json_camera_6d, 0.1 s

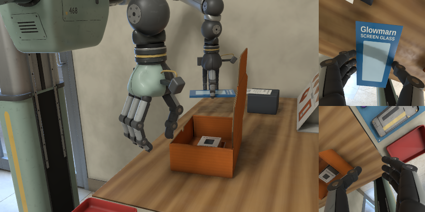R -8 59 598, 5 96 28, -81 20 -55, 48, tips 0 -34 145, 23 32 147, 0 32 147, -23 32 147. L 204 -62 1171, 6 95 31, -10 32 -94, 84, tips 0 57 144, 23 -44 146, 0 -45 147, -23 -45 147. Base. Camera 1135, -5 -96 -28
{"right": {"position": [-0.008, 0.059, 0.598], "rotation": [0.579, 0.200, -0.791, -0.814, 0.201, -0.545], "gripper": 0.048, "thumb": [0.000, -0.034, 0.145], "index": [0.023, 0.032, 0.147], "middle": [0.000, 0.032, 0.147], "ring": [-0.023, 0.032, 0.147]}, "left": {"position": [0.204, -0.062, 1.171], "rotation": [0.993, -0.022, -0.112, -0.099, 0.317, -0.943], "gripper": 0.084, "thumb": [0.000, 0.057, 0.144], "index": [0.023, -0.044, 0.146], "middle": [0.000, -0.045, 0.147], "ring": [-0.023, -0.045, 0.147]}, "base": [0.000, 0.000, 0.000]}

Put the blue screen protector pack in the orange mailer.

{"right": {"position": [-0.007, 0.059, 0.598], "rotation": [0.579, 0.201, -0.790, -0.814, 0.202, -0.545], "gripper": 0.048, "thumb": [0.000, -0.034, 0.145], "index": [0.023, 0.032, 0.147], "middle": [0.000, 0.032, 0.147], "ring": [-0.023, 0.032, 0.147]}, "left": {"position": [0.204, -0.067, 1.148], "rotation": [0.997, -0.067, 0.047, 0.066, 0.310, -0.948], "gripper": 0.069, "thumb": [0.000, 0.042, 0.145], "index": [0.023, -0.038, 0.146], "middle": [0.000, -0.038, 0.146], "ring": [-0.023, -0.038, 0.146]}, "base": [0.000, 0.000, 0.000]}
